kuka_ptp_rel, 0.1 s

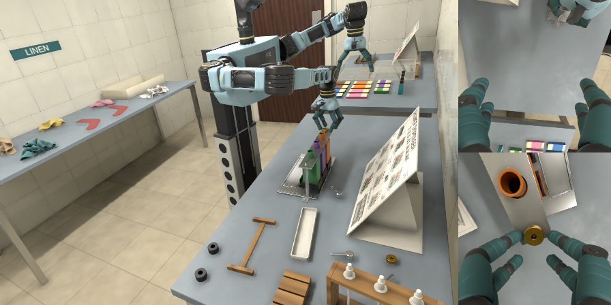R joints 90 -3 -102 91 -91 78 99, 350 106 152, 0 0 -100, -100 8 0, 32, tips 19 -24 131, 19 24 131, -19 24 131, -19 -24 131. L joints 121 72 -99 122 -72 102 -108, 378 279 347, 0 0 -100, -93 -36 0, 112, tips 19 66 131, 19 -67 131, -19 -66 131, -19 66 131. Torso joints 758. Base. Camera 911 -934 686, -68 57 -46, 70 69 -17

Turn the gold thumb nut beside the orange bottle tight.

R: PTP_REL {A1 0.09, A2 -0.04, A3 -0.03, A4 0.41, A5 0.22, A6 0.31, A7 -10.54}
R: GRIP(32.2)
L: GRIP(111.4)
